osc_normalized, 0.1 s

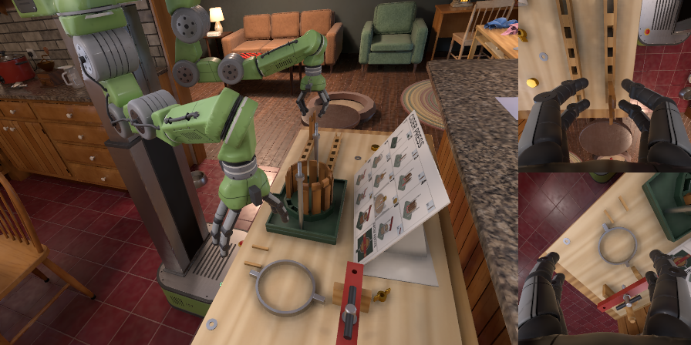R 509 -390 232, 0 0 -100, 60 80 0, 126, tips 18 -74 147, 18 74 147, -18 74 147, -18 -74 147. L 491 300 186, 0 -1 -100, -100 4 0, 47, tips 18 31 147, 18 -32 147, -18 -31 147, -18 31 147. Base. Camera 716 -755 668, -35 74 -58, 93 35 -11

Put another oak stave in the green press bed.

[-0.001, 0.003, 0.001, 0.000, 0.000, 0.000, -1.00, 0.000, 0.000, 0.000, 0.000, 0.000, 0.000, 0.000, 0.000, 0.000, 0.000, 0.000, 0.000, -0.019, 0.045, -0.090, 0.004, -0.004, 0.009, 0.26, 0.000, 0.000, 0.000, 0.000, 0.000, 0.000, 0.000, 0.000, 0.000, 0.000, 0.000, 0.000, 0.000, 0.000, 0.000]
